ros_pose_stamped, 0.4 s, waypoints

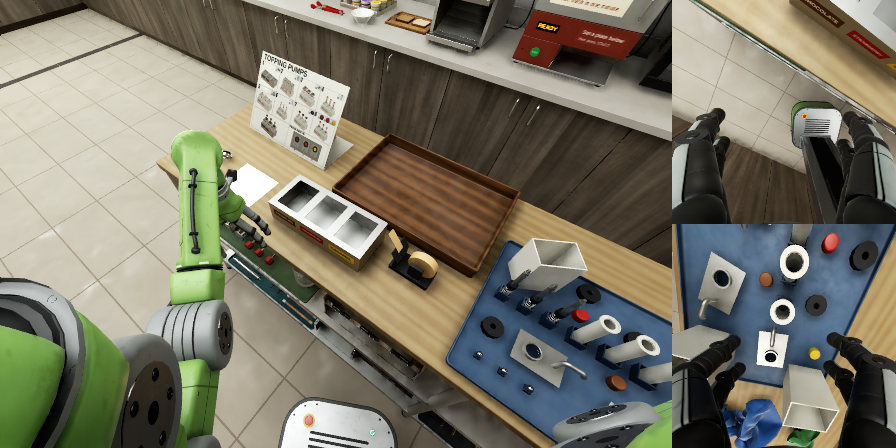R 326 -723 204, 0 0 -100, 97 -24 0, 96, tips 18 -56 146, 18 56 147, -18 56 147, -18 -56 146. L 471 317 188, 0 0 -100, 0 -100 0, 126, tips 18 74 147, 18 -74 147, -18 -74 147, -18 74 147. Base. Head 9 54. Camera 109 8 788, 58 9 -81, 16 -99 0
right_pose: {position: {x: 0.3261, y: -0.7232, z: 0.2037}, orientation: {x: -0.787, y: -0.617, z: 0.002, w: 0.001}}
right_gripper: {position: 0.0961}
right_thumb: {thumb_x: 0.0184, thumb_y: -0.0560, thumb_z: 0.1463}
right_index: {index_x: 0.0184, index_y: 0.0561, index_z: 0.1468}
right_middle: {middle_x: -0.0184, middle_y: 0.0561, middle_z: 0.1468}
right_ring: {ring_x: -0.0184, ring_y: -0.0558, ring_z: 0.1464}
left_pose: {position: {x: 0.4713, y: 0.3168, z: 0.1884}, orientation: {x: -1.000, y: 0.001, z: 0.001, w: 0.001}}
left_gripper: {position: 0.1261}
left_thumb: {thumb_x: 0.0184, thumb_y: 0.0740, thumb_z: 0.1466}
left_index: {index_x: 0.0184, index_y: -0.0741, index_z: 0.1465}
left_middle: {middle_x: -0.0184, middle_y: -0.0741, middle_z: 0.1465}
left_ring: {ring_x: -0.0184, ring_y: 0.0741, ring_z: 0.1465}
base: {forward: 0.0000, left: 0.0000, turn_left: 0.000}
head: {pan: 0.156, tilt: 0.940}

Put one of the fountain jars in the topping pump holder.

right_pose: {position: {x: 0.3247, y: -0.7219, z: 0.2050}, orientation: {x: -0.787, y: -0.617, z: 0.002, w: 0.000}}
right_gripper: {position: 0.0957}
right_thumb: {thumb_x: 0.0184, thumb_y: -0.0562, thumb_z: 0.1463}
right_index: {index_x: 0.0184, index_y: 0.0560, index_z: 0.1462}
right_middle: {middle_x: -0.0184, middle_y: 0.0560, middle_z: 0.1462}
right_ring: {ring_x: -0.0184, ring_y: -0.0563, ring_z: 0.1462}
left_pose: {position: {x: 0.4703, y: 0.3180, z: 0.1887}, orientation: {x: -1.000, y: 0.000, z: 0.000, w: 0.001}}
base: {forward: 0.0451, left: 0.0856, turn_left: 0.188}
